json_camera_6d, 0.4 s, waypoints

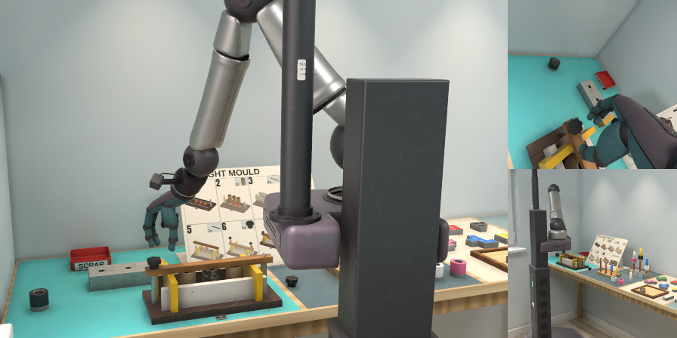R -210 170 1261, 0 98 18, -77 -12 63, 43, tips 15 18 125, 24 76 126, 6 76 126, -10 40 66, -21 40 59. Base. Camera 565, 1 -98 -19
{"arm": {"position": [-0.210, 0.170, 1.261], "rotation": [-0.639, 0.134, -0.758, -0.770, -0.116, 0.628], "gripper": 0.043, "thumb": [0.015, 0.018, 0.125], "index": [0.024, 0.076, 0.126], "middle": [0.006, 0.076, 0.126], "ring": [-0.010, 0.040, 0.066], "little": [-0.021, 0.040, 0.059]}, "base": [0.000, 0.000, 0.000]}

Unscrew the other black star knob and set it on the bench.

{"arm": {"position": [-0.230, 0.177, 1.253], "rotation": [-0.649, 0.132, -0.750, -0.761, -0.122, 0.637], "gripper": 0.042, "thumb": [0.015, 0.018, 0.125], "index": [0.024, 0.076, 0.126], "middle": [0.006, 0.076, 0.126], "ring": [-0.010, 0.041, 0.065], "little": [-0.021, 0.040, 0.059]}, "base": [0.000, 0.000, 0.000]}
